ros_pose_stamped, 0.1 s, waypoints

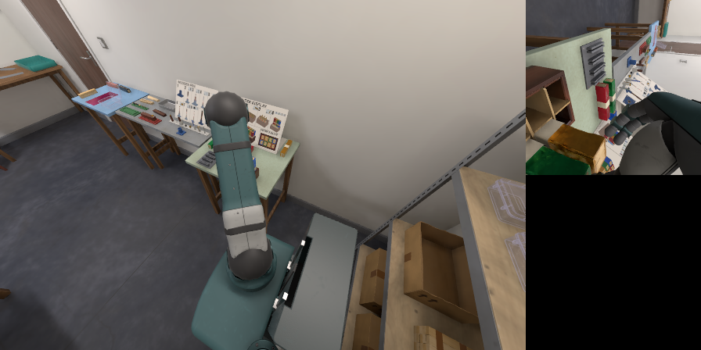R 408 -485 175, -11 -75 -65, 99 -9 -7, 47, tips 15 16 124, 24 78 125, 6 78 125. Base. Head -64 50. Camera -26 104 855, 28 -58 -77, -90 -44 0
pose: {position: {x: 0.4080, y: -0.4849, z: 0.1753}, orientation: {x: 0.661, y: 0.624, z: -0.328, w: 0.259}}
gripper: {position: 0.0470}
thumb: {thumb_x: 0.0149, thumb_y: 0.0158, thumb_z: 0.1244}
index: {index_x: 0.0239, index_y: 0.0778, index_z: 0.1254}
middle: {middle_x: 0.0064, middle_y: 0.0778, middle_z: 0.1250}
base: {forward: 0.0000, left: 0.0000, turn_left: 0.000}
head: {pan: -1.117, tilt: 0.874}

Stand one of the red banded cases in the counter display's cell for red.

pose: {position: {x: 0.4085, y: -0.4814, z: 0.1812}, orientation: {x: 0.665, y: 0.622, z: -0.325, w: 0.257}}
gripper: {position: 0.0475}
thumb: {thumb_x: 0.0150, thumb_y: 0.0155, thumb_z: 0.1244}
index: {index_x: 0.0239, index_y: 0.0789, index_z: 0.1258}
middle: {middle_x: 0.0064, middle_y: 0.0779, middle_z: 0.1250}
base: {forward: 0.0007, left: 0.0000, turn_left: 0.000}
head: {pan: -1.110, tilt: 0.874}
